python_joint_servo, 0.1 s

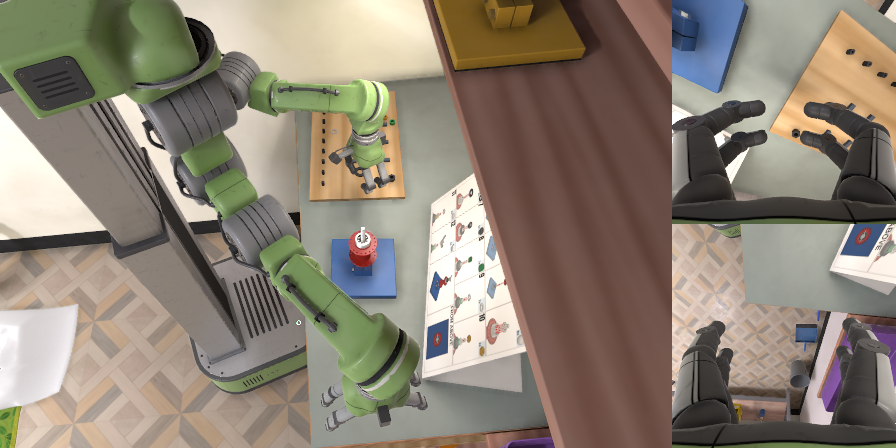R joints 75 -8 87 37 110 159 46, 192 -622 262, 0 0 -100, 98 -18 0, 126, tips 18 -74 147, 18 74 147, -18 74 147, -18 -74 147. L joints -43 -6 62 47 46 -128 4, 406 -109 118, -1 0 -100, -9 100 0, 37, tips 18 27 130, 18 -26 131, -18 -26 130, -18 27 130. Torso joints 788. Base. Camera 110 -768 1062, 16 51 -85, 92 -38 -5
right.servo_j([1.314, -0.140, 1.521, 0.654, 1.928, 2.770, 0.800])
right.gripper.move(0.126)
right.move_thumb(0.018, -0.074, 0.147)
right.move_index(0.018, 0.074, 0.147)
right.move_middle(-0.018, 0.074, 0.147)
right.move_ring(-0.018, -0.074, 0.147)
left.servo_j([-0.749, -0.111, 1.074, 0.823, 0.809, -2.238, 0.067])
left.gripper.move(0.037)
left.move_thumb(0.018, 0.027, 0.130)
left.move_index(0.018, -0.026, 0.131)
left.move_middle(-0.018, -0.026, 0.130)
left.move_ring(-0.018, 0.027, 0.130)
torso.move(0.788)
base.move(0.000, 0.000, 0.000)

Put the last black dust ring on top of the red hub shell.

right.servo_j([1.314, -0.140, 1.519, 0.655, 1.928, 2.770, 0.801])
left.servo_j([-0.678, -0.112, 0.945, 0.925, 0.772, -2.186, -0.483])
left.move_index(0.018, -0.026, 0.130)
